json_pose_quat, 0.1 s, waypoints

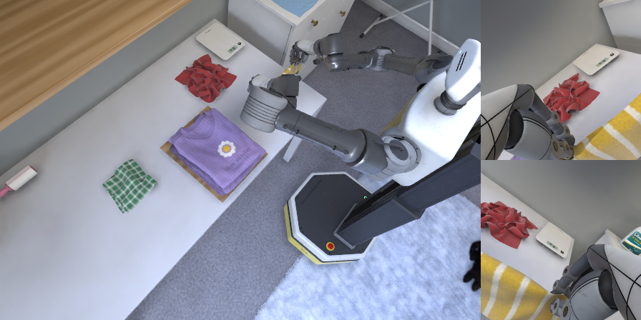R 642 -143 179, 8 1 -100, 100 -4 8, 0, tips 18 47 131, 26 59 136, 5 56 134, -11 52 131. L 651 116 181, 8 -1 -100, -100 3 -8, 0, tips 17 -41 136, 26 -52 135, 9 -52 136, -12 -51 132. Base. Camera 258 818 1250, 21 -36 -91, -75 -66 9
{"right": {"position": [0.642, -0.143, 0.179], "rotation": [0.026, 0.720, 0.693, 0.032], "gripper": 0.000, "thumb": [0.018, 0.047, 0.131], "index": [0.026, 0.059, 0.136], "middle": [0.005, 0.056, 0.134], "ring": [-0.011, 0.052, 0.131]}, "left": {"position": [0.651, 0.116, 0.181], "rotation": [0.027, -0.695, 0.717, -0.033], "gripper": 0.000, "thumb": [0.017, -0.041, 0.136], "index": [0.026, -0.052, 0.135], "middle": [0.009, -0.052, 0.136], "ring": [-0.012, -0.051, 0.132]}, "base": [0.000, 0.000, 0.000]}

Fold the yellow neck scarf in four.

{"right": {"position": [0.639, -0.142, 0.207], "rotation": [0.033, 0.718, 0.694, 0.038], "thumb": [0.022, 0.078, 0.113], "index": [0.020, 0.034, 0.124], "middle": [0.005, 0.045, 0.128]}, "left": {"position": [0.646, 0.119, 0.208], "rotation": [0.035, -0.697, 0.715, -0.040], "thumb": [0.024, -0.088, 0.111], "index": [0.017, -0.029, 0.123], "middle": [0.005, -0.038, 0.128]}, "base": [-0.001, 0.000, 0.000]}
